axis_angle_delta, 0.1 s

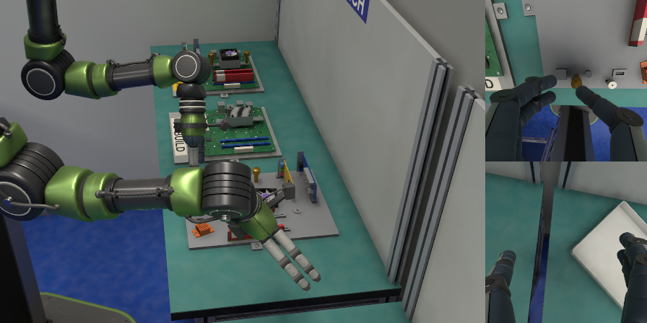R 697 -105 166, 60 13 -79, 52 -82 26, 126, tips 0 -75 146, 12 74 147, -12 74 147. L 400 215 87, -1 11 -99, 29 -95 -11, 24, tips 0 21 145, 12 -20 147, -12 -20 147. Base. Camera 806 -868 920, -21 79 -58, 96 27 2

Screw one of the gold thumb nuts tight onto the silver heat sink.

right rotation: 0.51 -0.85 0.08 0.1
left position: -0.1 -1.6 -1.6; rotation: -0.18 0.16 -0.97 6.7; gripper: 2.4; thumb: 0.0 0.0 0.0; index: 0.0 0.0 0.0; middle: 0.0 0.0 0.0
base: 0.0 0.0 0.0
